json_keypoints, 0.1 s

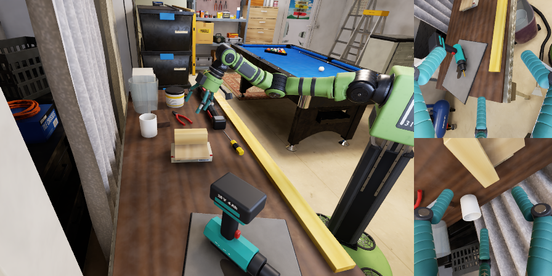R 320 -754 207, 29 -35 -89, 79 61 1, 85. L 495 35 335, -19 -85 -49, -92 33 -22, 102. Camera 1042 -301 581, -75 -41 -52, -51 86 5
{"right": {"points": [285.5, -711.9, 313.6, 278.9, -786.1, 206.0, 361.5, -722.2, 207.5]}, "left": {"points": [517.2, 136.9, 394.2, 438.8, 54.9, 321.8, 550.8, 14.8, 348.6]}}

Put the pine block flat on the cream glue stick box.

{"done": true}
